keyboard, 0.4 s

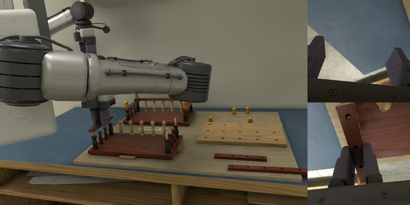R -195 279 850, 0 100 -1, 96 0 -29, 17. L -285 86 1184, 0 100 0, 46 0 -89, 94. Base. Camera 379, -2 26 96, 100 8 0

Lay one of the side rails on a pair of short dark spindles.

R> f16 x17
